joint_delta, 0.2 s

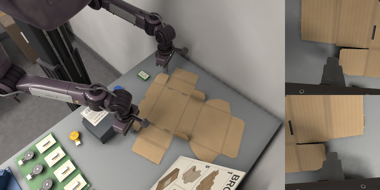R joints -14 7 -21 101 3 -79 17, 370 -128 32, 10 0 -99, 4 -100 0, 0. L joints -21 4 2 105 -21 -77 23, 356 229 32, 10 0 -99, 4 -100 0, 0. Torso joints 886. Base. Camera 567 -350 749, -28 46 -84, 87 49 -2

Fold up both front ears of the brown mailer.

R501497504481498519498501 L502508495480507520501501 B500500500
